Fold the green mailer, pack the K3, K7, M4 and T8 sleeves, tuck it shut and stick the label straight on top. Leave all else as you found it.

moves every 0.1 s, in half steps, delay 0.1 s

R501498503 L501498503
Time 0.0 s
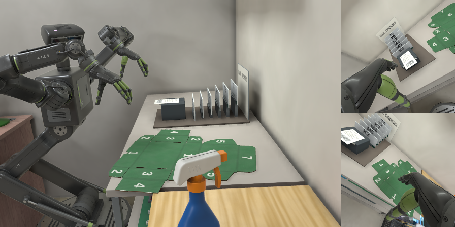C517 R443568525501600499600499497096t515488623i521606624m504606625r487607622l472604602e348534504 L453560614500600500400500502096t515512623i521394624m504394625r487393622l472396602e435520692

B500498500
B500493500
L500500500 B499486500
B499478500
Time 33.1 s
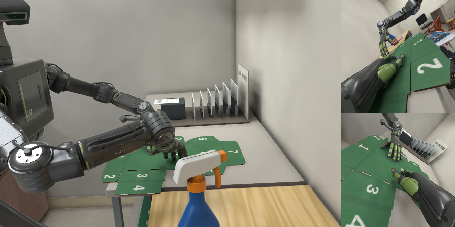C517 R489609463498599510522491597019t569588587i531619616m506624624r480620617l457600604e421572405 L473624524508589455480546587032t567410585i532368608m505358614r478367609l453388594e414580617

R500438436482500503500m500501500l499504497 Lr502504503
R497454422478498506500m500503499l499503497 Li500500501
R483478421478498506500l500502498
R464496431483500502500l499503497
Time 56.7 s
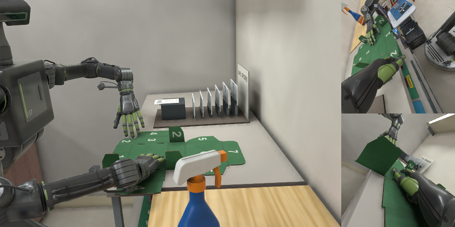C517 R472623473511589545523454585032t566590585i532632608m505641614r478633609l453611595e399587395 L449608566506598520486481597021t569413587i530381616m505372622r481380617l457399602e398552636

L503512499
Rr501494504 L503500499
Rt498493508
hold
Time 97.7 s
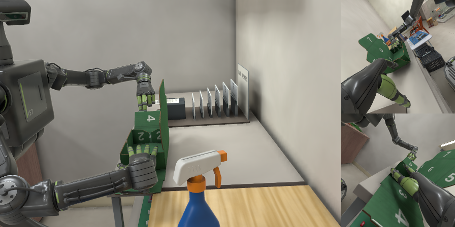C517 R469616464498586551487449585050t569588586i533649590m505656599r477648593l450626579e405591403 L465594561503596471491529595096t515512623i524394624m506393625r490460566l479461560e400566632

Ri503492510l498497501 L504502421484500500500
Rl498497501 L508512426485500498500
Ri504492509l498498501 L512520431487500499500
R495532497i504491510l498498501 L516526433487500499500
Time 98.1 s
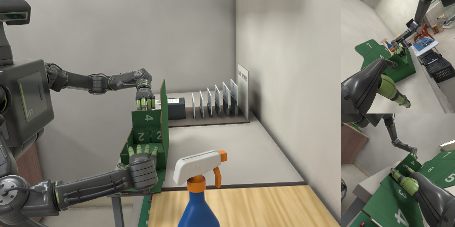C517 R469616464498586551487449585049t569588586i533647592m505656599r477648593l450626579e405591403 L466596545504592460492540591096t515512623i524395624m506394625r490460566l479461560e405572628

Rl498498501 L516522445489498498500
Rl498498500 L509514468496498500500
Ri504495505l498498500 Lm499496500
Rl498498500
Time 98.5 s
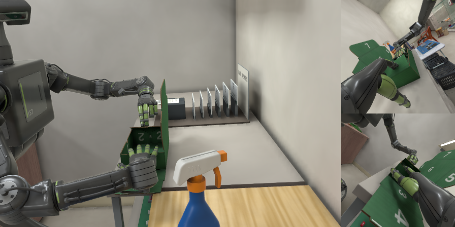C517 R469616464498586551487450585047t569588586i534644596m505656599r477648593l450626578e405591403 L469599536505589454492546588096t515512623i524394624m507395625r490460566l479461560e409578623

Ri504496505l498498501 Lm499498500
L500498496500502500500t500490501i500511501m500511500
R497530498i503496505l499498501 L498486487496502500500t500489501i500512501m500512500
Rl499498501 L498482483493504500500t500487500i500513500m500513500
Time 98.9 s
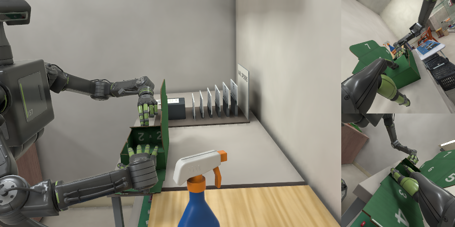C517 R469616463498586550487450585049t569588586i535646593m505656599r477648593l450627577e405591403 L469598535505588453492548588092t515506624i523401626m506398625r490460566l479461560e409578622

Rl499498501 L498490483493504500500t500488500i500511500m500512500
Rl498498501 L497498485493502500500t500487500i501512500m500512500e502504497
Rl498498501 L497500485493502500500t500486500i501512500m500512500
Ri502492509l498498501 L497500485493502500500t500488500i501512500m500512500
